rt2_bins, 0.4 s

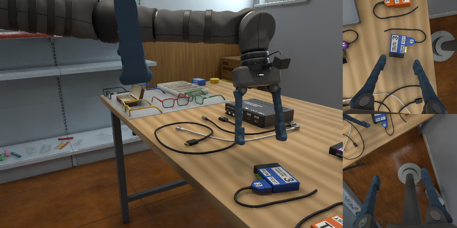R 447 66 299, 6 14 -99, 15 -98 -13, 124. L 707 286 89, 4 -28 -96, -100 -9 -2, 84. Camera 486 -294 334, 3 95 -30, 100 -4 -3

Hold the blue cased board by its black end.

0 128 128 128 128 128 128 0 133 127 116 129 130 131 82
